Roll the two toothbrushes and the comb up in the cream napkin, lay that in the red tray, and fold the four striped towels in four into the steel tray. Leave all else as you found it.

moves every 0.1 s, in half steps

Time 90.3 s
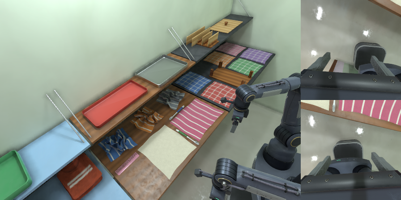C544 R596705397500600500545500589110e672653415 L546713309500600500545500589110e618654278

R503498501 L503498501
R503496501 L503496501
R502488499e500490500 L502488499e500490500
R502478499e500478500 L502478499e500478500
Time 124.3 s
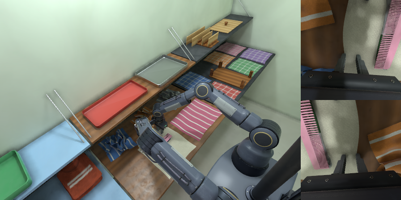C544 R489758429500600500428500570026e555657419 L465758404500600500572500431025e482653343

hold
hold
R503502498499500498497 L502500499500500500495
R505502497 L502500496
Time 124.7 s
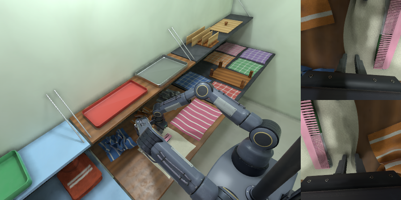C544 R489758429500600500428500570020e555657419 L465758404500600500572500431020e482653343

R506502494500500500495 L504500495500500500495
R507502493 L506500494
R507502493500500500495 L506500494500500500495
R506502494 L504500495
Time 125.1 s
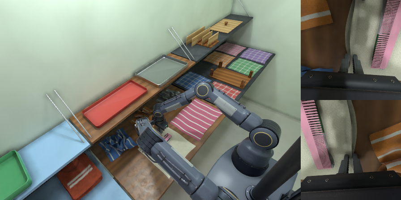C544 R490758429500600500428500570011e555656419 L465758404500600500572500431010e482652343

R506502494499500498497 L504500495500500500497
R506502494 L504500495
R507502493500500500497 L506500494500500500497
R507502493 L506500494e496502498
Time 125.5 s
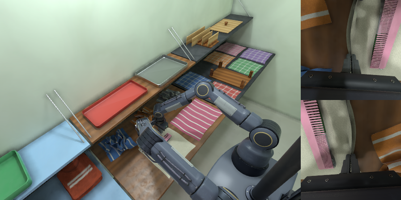C544 R490758428500600500428500570002e555655419 L466758403500600500572500431002e482651342

R507502496 L506500494e493506497
R507502496
L502500496
R505502497 L502500496500500500505
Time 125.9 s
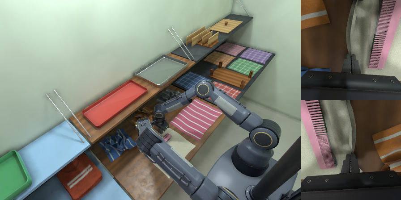C544 R491758427500600500428500570002e556654419 L467758403500600500572500431002e481651342

R505502497
hold
hold
hold
